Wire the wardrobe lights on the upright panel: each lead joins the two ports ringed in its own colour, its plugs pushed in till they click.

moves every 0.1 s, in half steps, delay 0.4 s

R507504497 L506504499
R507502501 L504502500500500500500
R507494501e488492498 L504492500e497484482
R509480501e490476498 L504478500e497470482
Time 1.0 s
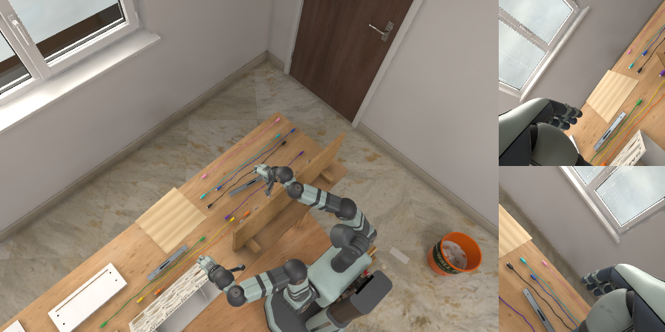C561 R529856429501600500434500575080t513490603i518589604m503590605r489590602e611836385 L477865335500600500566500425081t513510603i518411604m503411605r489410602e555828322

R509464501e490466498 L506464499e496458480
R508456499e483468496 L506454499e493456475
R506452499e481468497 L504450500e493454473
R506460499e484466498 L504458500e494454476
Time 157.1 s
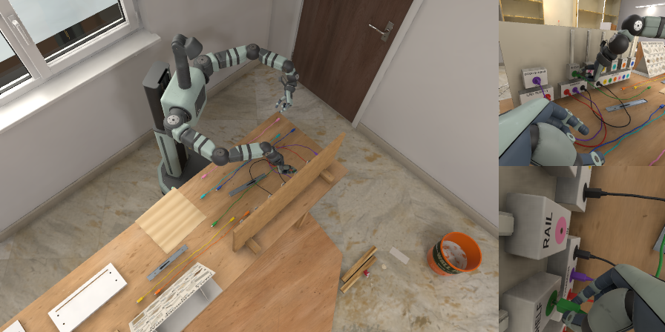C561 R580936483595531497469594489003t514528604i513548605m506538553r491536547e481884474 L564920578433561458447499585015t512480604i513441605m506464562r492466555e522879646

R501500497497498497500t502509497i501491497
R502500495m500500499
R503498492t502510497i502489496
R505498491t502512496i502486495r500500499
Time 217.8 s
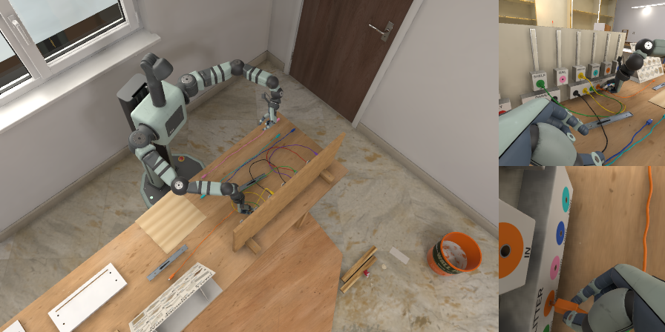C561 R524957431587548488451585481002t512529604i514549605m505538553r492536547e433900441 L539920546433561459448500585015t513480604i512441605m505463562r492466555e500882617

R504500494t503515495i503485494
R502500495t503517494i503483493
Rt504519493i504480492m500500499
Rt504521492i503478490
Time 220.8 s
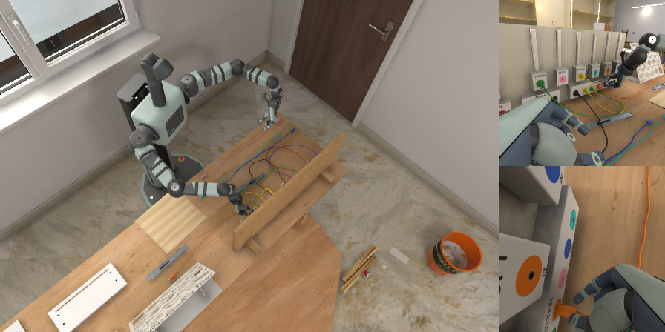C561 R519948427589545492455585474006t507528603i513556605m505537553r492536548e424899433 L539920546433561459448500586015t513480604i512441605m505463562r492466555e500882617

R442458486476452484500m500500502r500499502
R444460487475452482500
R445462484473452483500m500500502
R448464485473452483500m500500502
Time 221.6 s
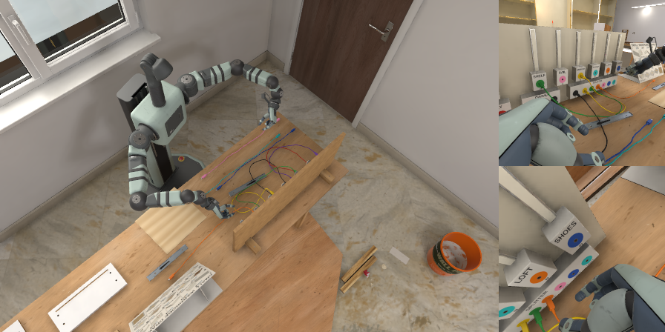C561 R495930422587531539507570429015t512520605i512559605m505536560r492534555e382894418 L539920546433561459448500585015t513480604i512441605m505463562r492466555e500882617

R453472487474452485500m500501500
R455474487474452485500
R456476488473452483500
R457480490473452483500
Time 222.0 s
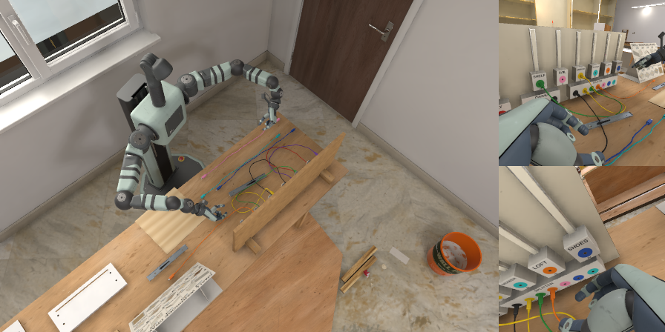C561 R484923420572532561540554426015t512520605i512559605m505536562r492534555e369891419 L539920546433561459448500585015t513480604i512441605m505463562r492466555e500882617

R459482491474452485500
R461484491474454485500
R462490492474454485500
R465496493472452486500
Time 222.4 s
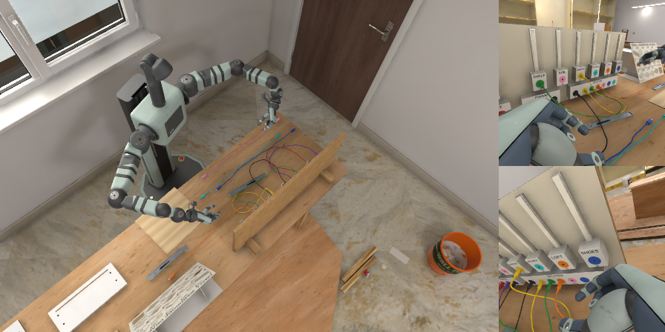C561 R474918418552538576569534436015t512520605i512559605m505537562r492534555e365888419 L539920546433561459448500585015t513480604i512441605m505463562r492466555e500882617

R467502494472452486500
R470512496473452483500
R475518498476456484500
R485512500483472490500
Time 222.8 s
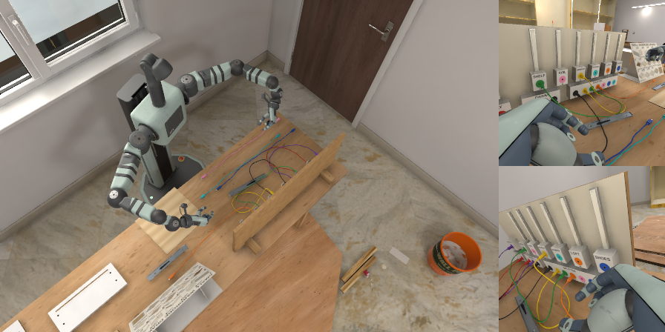C561 R466916416530548582590516458015t512520605i512559605m505537562r492534555e368887418 L539920546433561459448500585015t513480604i512441605m505463562r492466555e500882617

R494504501492488497500
hold
hold
hold
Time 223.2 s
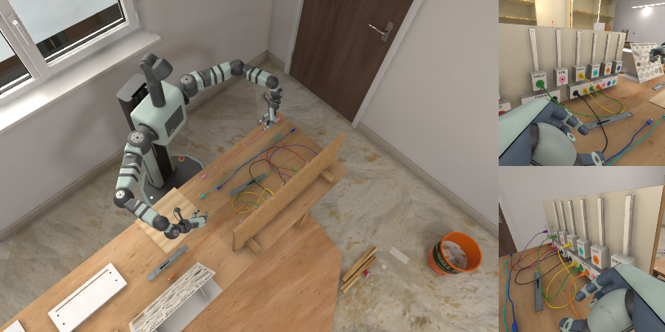C561 R460919414510560579599501487015t512520605i512559605m505537562r492534555e377883417 L539920546433561459448500585015t513480604i512441605m505463562r492466555e500882617

hold
R499500503
R500500504
hold
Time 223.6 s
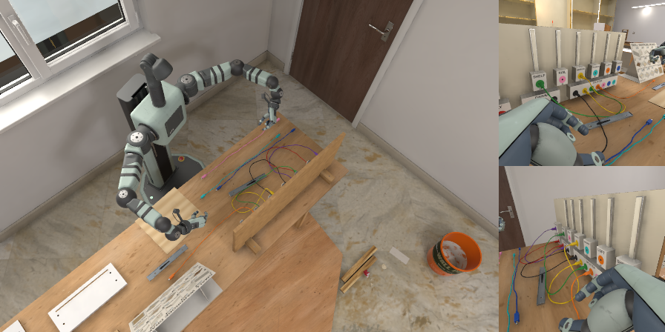C561 R459920414508562578600500490015t512520605i512559605m505537562r492534555e377883417 L539920546433561459448500585015t513480604i512441605m505463562r492466555e500882617

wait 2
R496494502 L498494501
R496482502e508488499 L498480501e502482495
R499466503e508472499 L496466502e502466495
R499458503e506460499 L496458502e503456497
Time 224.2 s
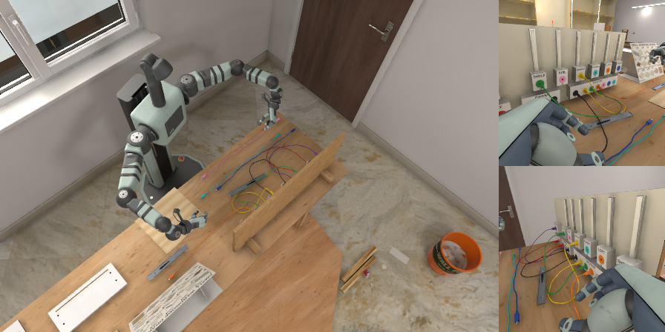C561 R460920414508562578600500490015t512520605i512559605m505537562r492534555e377883417 L539920546433561459448500585015t513480604i512441605m505463562r492466555e500882617

R497464503e506462499 L496464502e502462495
R499476503e506476499 L498476501e504476494
R499492503
hold
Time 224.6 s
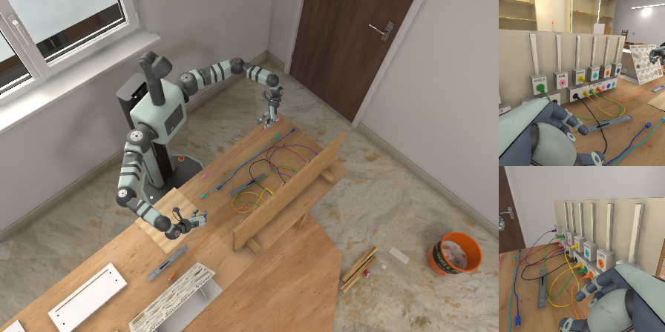C561 R460914414508562578599500490015t512520605i512559605m505537562r492534555e378878417 L539914546433561459448500586015t513480604i512441605m505463562r492466555e500876617

L498498501
hold
hold
B499496497
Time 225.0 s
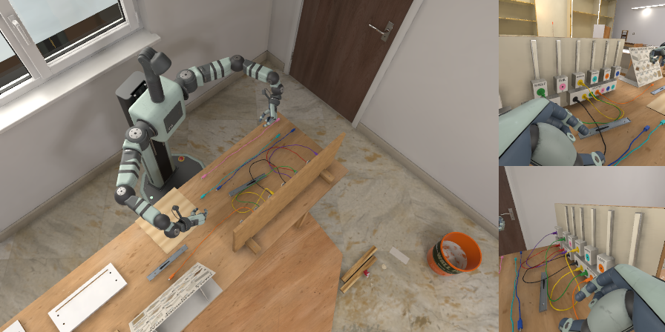C561 R460911414508562578599500490015t512520605i512559605m505537562r492534555e378875417 L539911546433561459448500585015t513480604i512441605m505463562r492466555e500873617

B497485488
B495471477
B492457466
B489447458
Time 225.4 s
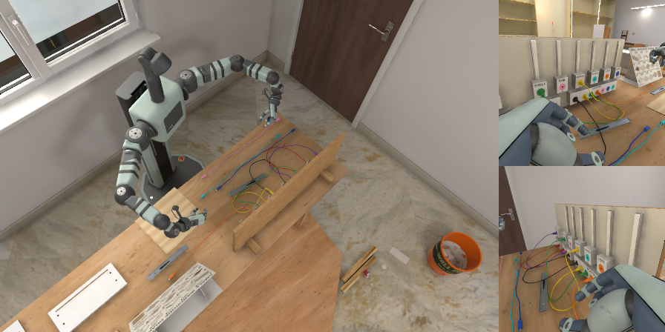C561 R459911414508562578599500490015t512520605i512559605m505537562r492534555e377875417 L539911546432561459448500586015t513480604i512441605m505463562r492466555e500873617

B488442454
B488442453
R501496506 B488446457
B490454463
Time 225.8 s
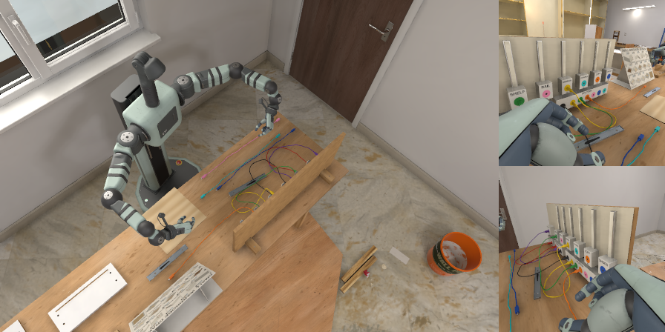C561 R437911397515562577598500481015t512520605i512559605m505537562r492534555e355875407 L528911520429561465456500590015t513480604i512441605m505463562r492466555e495873595

B493465472
B496480482
B499491492
B501489491
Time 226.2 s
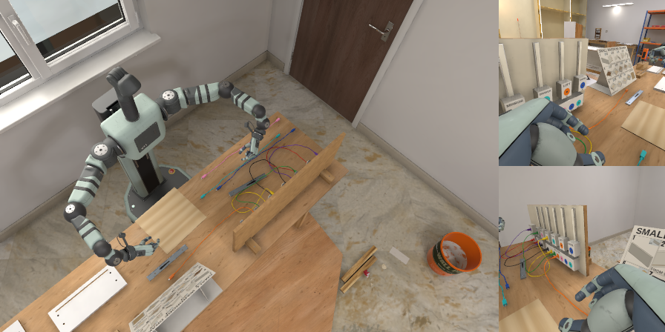C561 R400911374525561575595500469015t512520605i512559605m505537562r492534555e321875396 L506911486425562475468500595015t513480604i512441605m505463562r492466555e484873564

B502477482
B502462470
B502450461
B503442456
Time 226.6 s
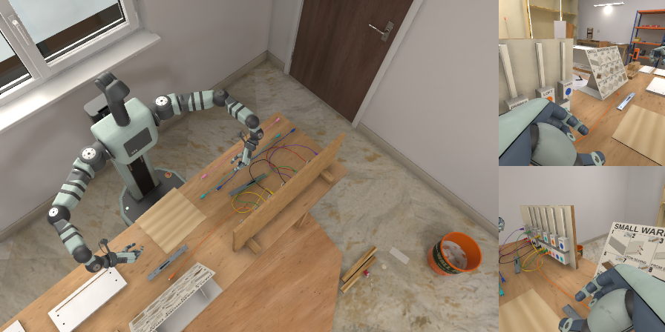C561 R391911370527562574594500465015t512520605i512559605m505537562r492534555e312875393 L501911477424561477471500596015t513480604i512441605m505463562r492466555e481873555

B503440454
B502443456
B502450461
B502460468
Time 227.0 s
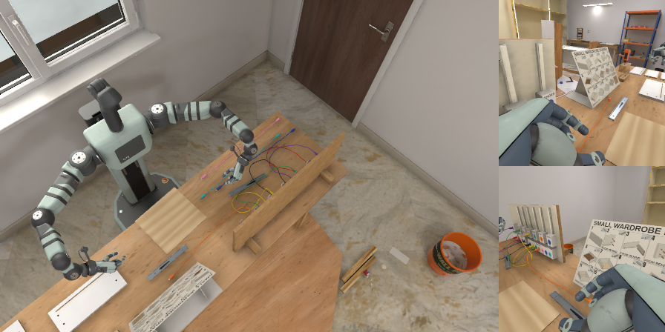C561 R361911352535562571589500455015t512520605i512559605m505537562r492534555e286875385 L482911447422562486482500598015t513480604i512441605m505463562r492466555e472873528

B501473478
B500486489
hold
hold
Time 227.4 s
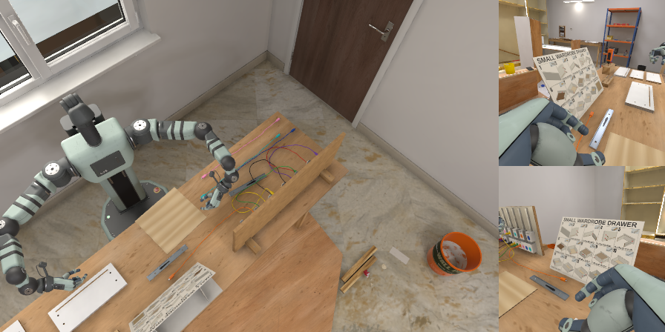C561 R328911337543562566584500445015t512520605i512559605m505537562r492534555e257875378 L459911418422562495493500600015t513480604i512441605m505463562r492466555e458873499

hold
hold
hold
hold
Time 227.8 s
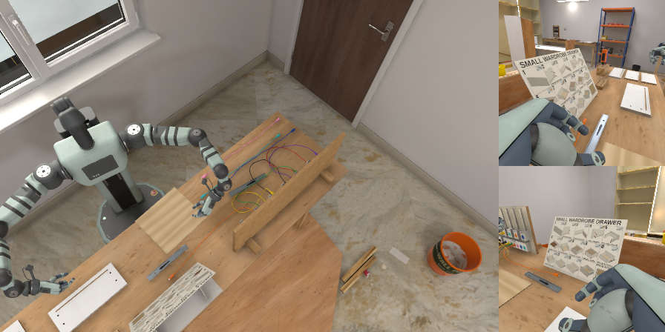C561 R323911336544562565583500444015t512520605i512559605m505537562r492534555e252875378 L456911414421561496495500600015t513480604i512441605m505463562r492466555e455873495

hold
hold
L513500529500494500500
L525500559501486497500
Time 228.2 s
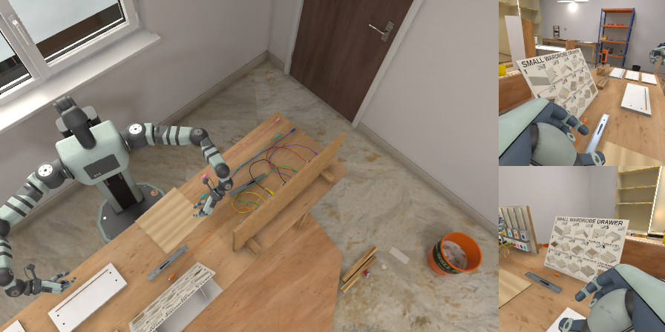C561 R323911336544562565583500444015t512520605i512559605m505537562r492534555e253875378 L455911414421562496495500600015t513480604i512441605m505463562r492466555e455873495

L540504587502476495500
L547508604502472495500
L551514613502468495500
L550520611504466494500
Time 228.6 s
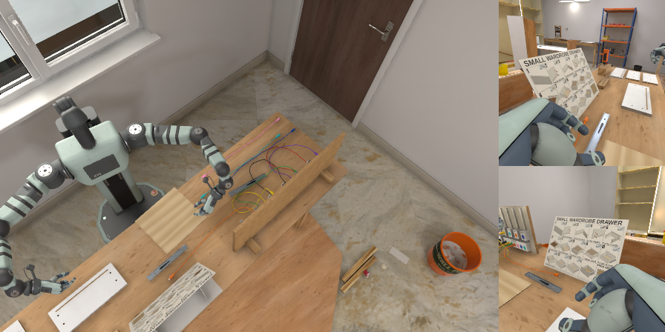C561 R323911336544562565583500444015t512520605i512559605m505537562r492534555e253875377 L458911419422562493490500600015t513480604i512441605m505463562r492466555e455874501

L548528608504464494500
L549536603503464492500
L546546602503464492500
L544556597502466495500
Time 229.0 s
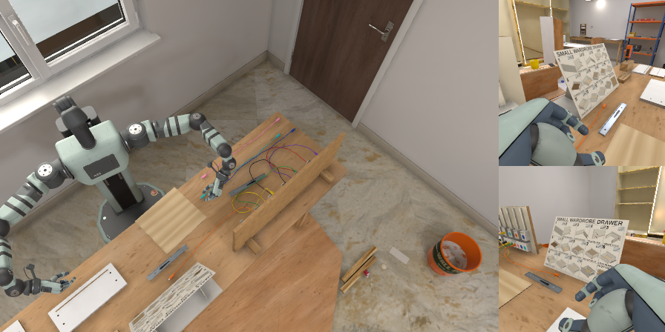C561 R323911336544562565583500444015t512520605i512559605m505537562r492534555e253875377 L468914441428566477468498595015t513480604i512441605m505463562r492466555e450875524

L540568589502466495500
L537580582502468495500
L531592572502470495500
L525596559502474495500
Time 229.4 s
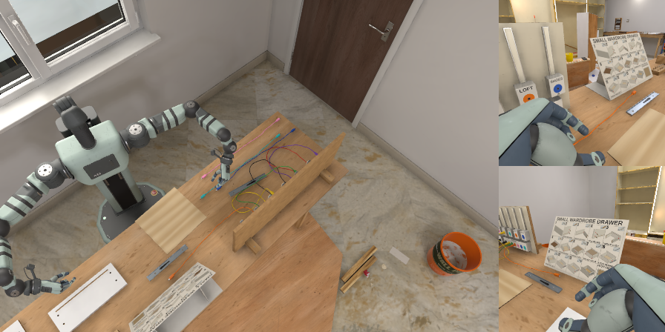C561 R323911336544562565583500444015t512520605i512559605m505537562r492534555e253875377 L479923462439570462445498583015t513480604i512441605m505463562r492466555e441875541

L518592542502478495500
L512582528502484495500
L507562517501488497500
L502542510
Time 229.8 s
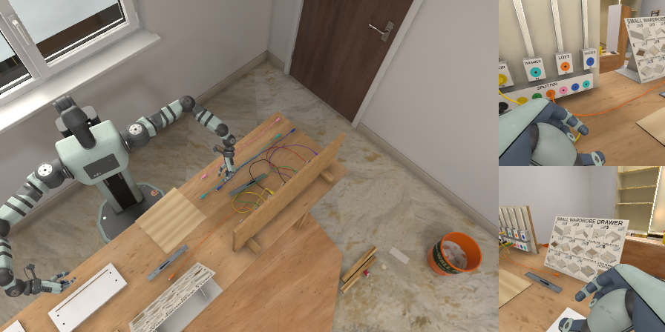C561 R323911336544562565583500444015t512520605i512559605m505537562r492534555e253875377 L486942477452573451428499570015t513480604i512441605m505463562r492466555e436878547

L500520504
L498506501
hold
L498498501502498499500
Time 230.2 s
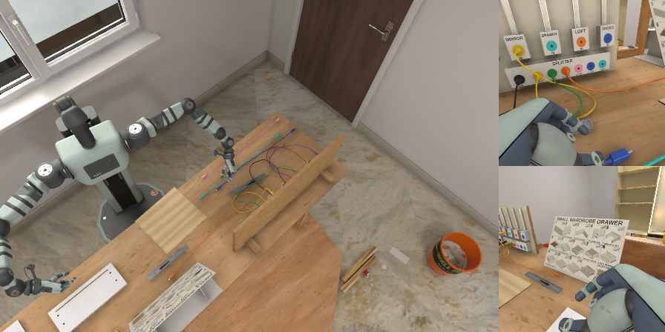C561 R323911336544562565583500444015t512520605i512559605m505537562r492534555e253875377 L488956482457574448423500563015t513480604i512441605m505463562r492466555e437881546

hold
hold
L485510491499504498500t500499500i500502500
L472522481497510499500t500498500
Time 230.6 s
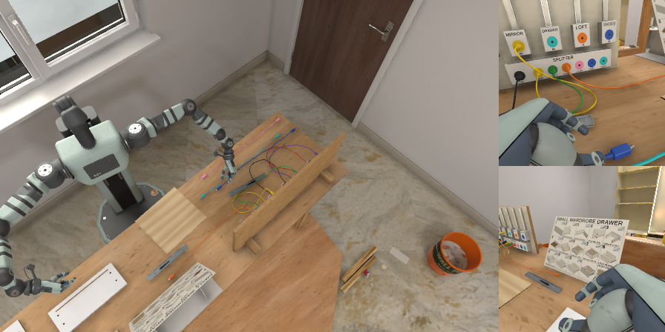C561 R323911336544562565583500444015t512520605i512559605m505537562r492534555e253875377 L488957482458574448422500563015t513480604i512441605m505463562r492466555e437881546

L469532478498512501500t500493499i501508499m500500499r500500499
L475536482500512500500t500501500i500501500m499500500r499500500
L484532487500510500500t500494499i501506499m500500499r500500499
L491524493500508500500t500501501i500500501m500500501r500500501
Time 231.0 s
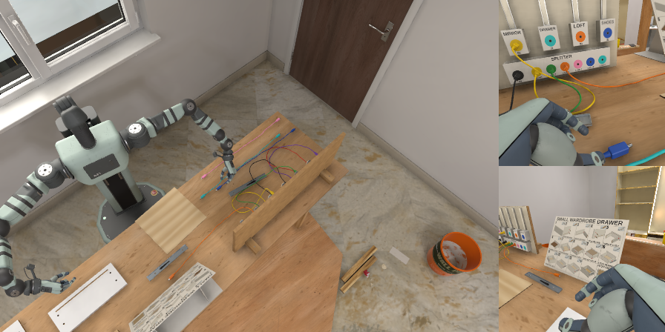C561 R323911336544562565583500444015t512520605i512559605m505537562r492534555e253875377 L485960480457574449424500565014t513479604i512442605m505463562r492466555e438881545

L495518498t500497500i500503500
L496512500t500498501i500503501
Lt499496500i500505500
Li500505500
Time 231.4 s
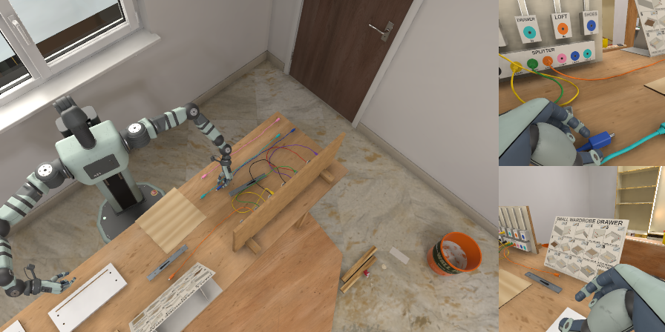C561 R323911336544562565583500444015t512520605i512559605m505537562r492534555e253875377 L482966476452574452429500571008t513475604i513447605m505464562r492466555e442882538

L493508503503500501500t498494500i500507500
Li500507500
Lt499496499i501504499
Lt500490496i502510495m500500498r500500498
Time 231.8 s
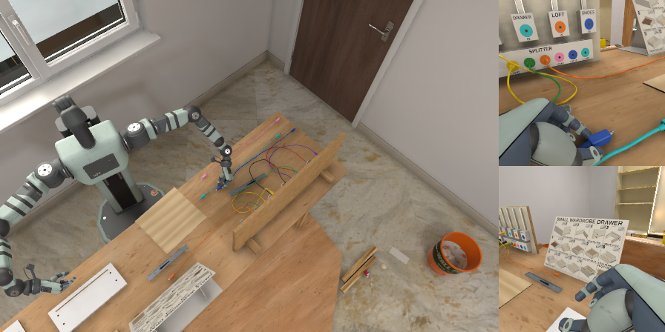C561 R323911336544562565583500444015t512520605i512559605m505537562r492534555e253875377 L482967476453574452430501571005t514474605i513449606m505464563r492466556e444882536

L493508505t500485494i503516492m500500497
L493498503t500483493i503518491r500500497
L492482501502498504500t500482494i503519492m500500497
L495460493501486508500m500500497r500500498
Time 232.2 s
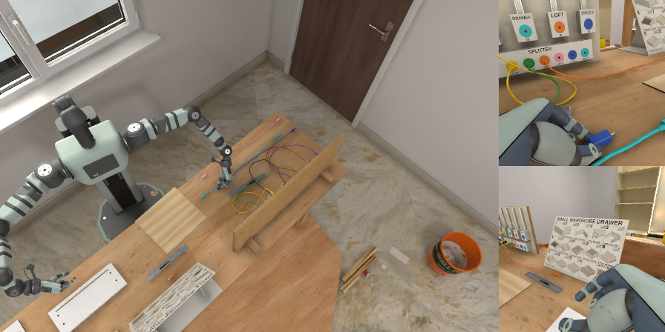C561 R323911336544562565583500444015t512520605i512559605m505537562r492534555e253875377 L482967476453574453430501571002t515472605i514451607m505463562r492466556e444882536

L503442486502472514500t501487496i503515495r500500498
L506440478502462521500t500492498i502510497m500500497r500500498
L509448470502458525500r500500498
L514460461502454525500m500500497r500500498
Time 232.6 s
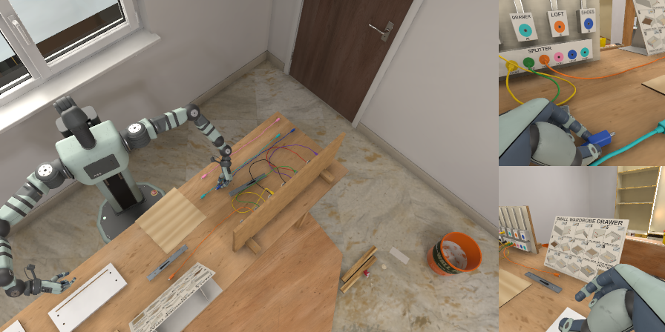C561 R323911336544562565583500444015t512520605i512559605m505537562r492534555e253875377 L481964475452573451427498568001t514471604i513452606m505463559r492466553e440882542

L516470456504452524500t501491497r500500498
L515478454504452524500t501490497r500499498
L515484454502454525500m500499499
L516488452502454525500m500499499
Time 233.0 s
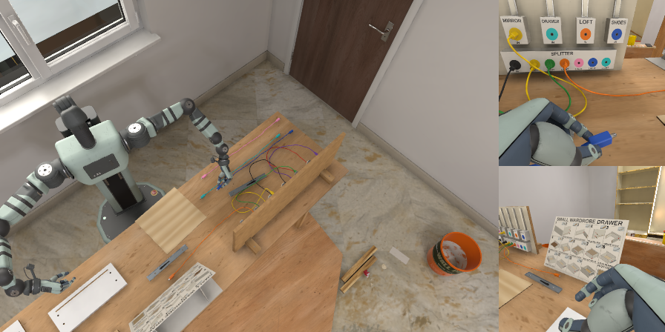C561 R323911336544562565583500444015t512520605i512559605m505537562r492534555e253875377 L484953469457566438411484544002t513472605i514452606m505463556r492466550e435882547

L517492449503452527500
L521496447503452527500t502491498r500499499
L522500445502452525500
L524502444504452524500
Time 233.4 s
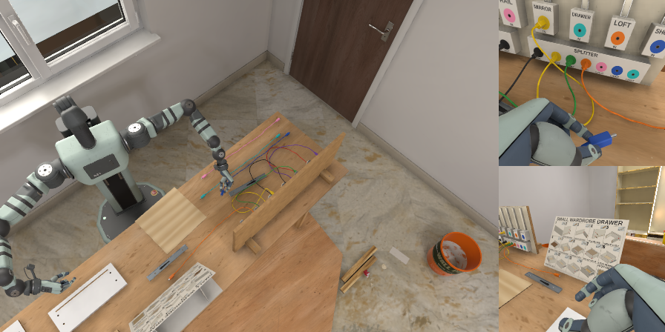C561 R323911336544562565583500444015t512520605i512559605m505537562r492534555e253875377 L488950458469561427407466512002t513472605i514452606m505463554r492465548e438882544

L524504444505452526500
L527508441503452527500
L530510437502450525500
L533514436502450525500e532484382
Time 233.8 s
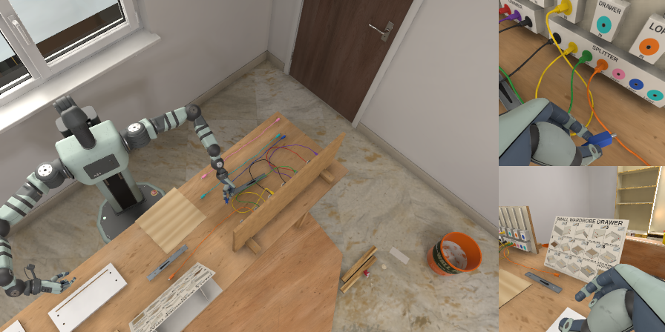C561 R323911336544562565583500444015t512520605i512559605m505537562r492534555e253875377 L493950446484557420416449480003t514472605i514452606m505462554r492464547e446878532

L536514432503452527500t501489496e521492376
L537516439503460523500e511504384
L534512448502470514500t502488496i502512496e502508399
L526510465501484508500t502487496i502514495m500500499
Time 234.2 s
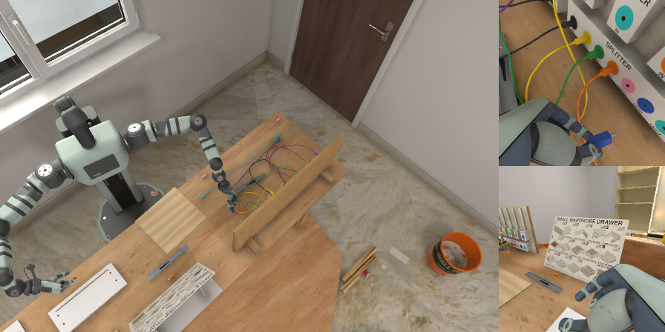C561 R323911336544562565583500444015t512520605i512559605m505537562r492534555e253875377 L501952433502557418439436454003t514472605i514452606m505462554r492464547e454873511

L517506478t502491498i501510497
L509504490
hold
hold
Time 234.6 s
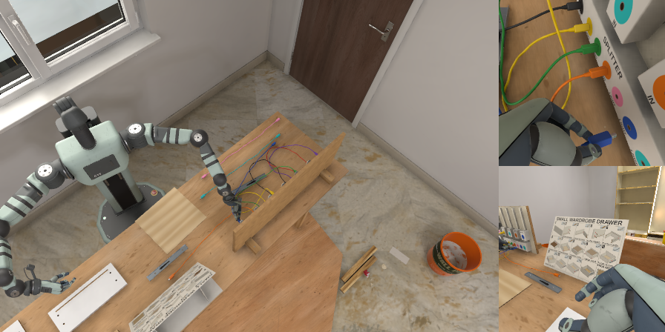C561 R323911336544562565583500444015t512520605i512559605m505537562r492534555e252875377 L508955422513559420459430441002t514472605i514452606m505462553r492464547e455874491

hold
L502498504496496495500
L502500504492494492500
L501500502
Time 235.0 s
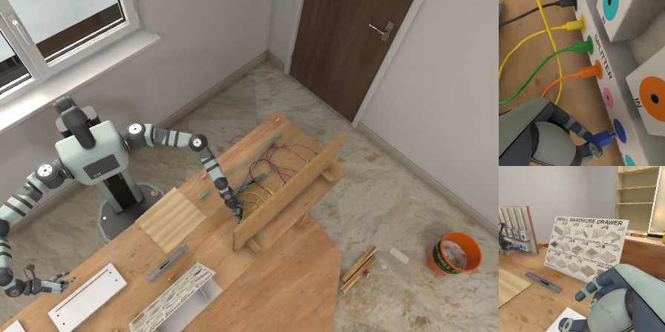C561 R323911336544562565583500444015t512520605i512559605m505537562r492534555e252875378 L509956420513559421459430441002t515472605i513451606m505462553r492464547e455875488

L504500500
L505500496
L503500497
hold
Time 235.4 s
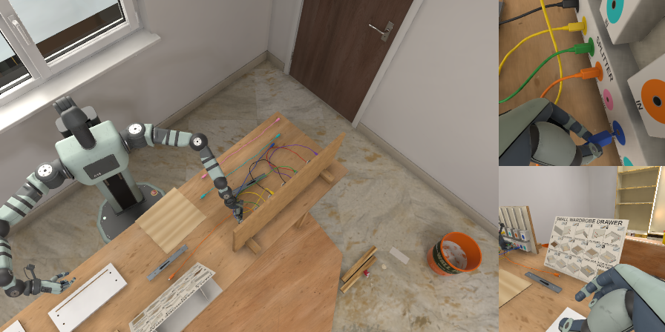C561 R323911336544562565583500444015t512520605i512559605m505537562r492534555e252875378 L510956420517556419458430442002t515472605i513451606m505462553r492464547e455876490

hold
L500498500497502499500t500490497i502512496m500500501
L501498497497502497500t500489496i502513495
L503500497
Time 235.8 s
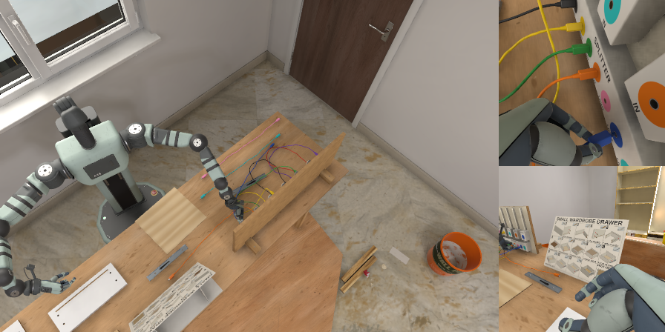C561 R323911336544562565583500444015t512520605i512559605m505537562r492534555e252875377 L511956419517556419458430442002t515472605i513451606m505462553r492464547e455876489

L506498493t501487496i502514495m500500499
L507498491t502485495i503515494m500500499
L507498491t502482494i503518493
L505498491t504481493i504520491
